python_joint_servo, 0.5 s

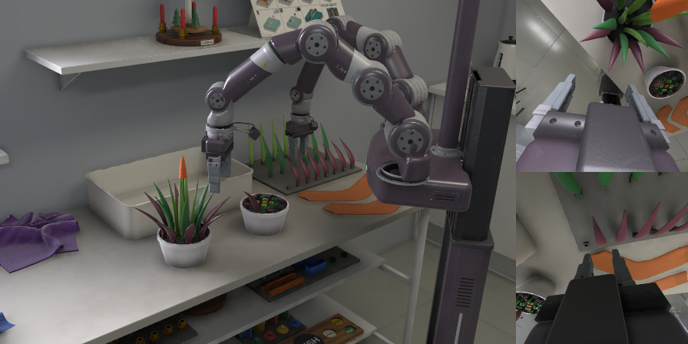R joints 31 37 30 88 0 24 8, 402 -396 134, 0 0 -100, -64 -77 0, 37. L joints 6 39 3 87 0 50 -6, 523 237 284, 0 0 -100, 0 -100 0, 94. Torso joints 794. Base. Camera 143 1649 922, 18 -90 -39, -98 -20 2
right.servo_j([0.546, 0.649, 0.532, 1.544, -0.001, 0.413, 0.147])
right.gripper.move(0.037)
left.servo_j([0.105, 0.686, 0.054, 1.524, -0.001, 0.878, -0.104])
left.gripper.move(0.094)
torso.move(0.794)
base.move(0.000, 0.000, 0.000)

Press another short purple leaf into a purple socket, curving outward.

right.servo_j([0.545, 0.774, 0.553, 1.465, -0.001, 0.346, 0.147])
left.servo_j([0.105, 0.687, 0.054, 1.523, -0.001, 0.878, -0.104])
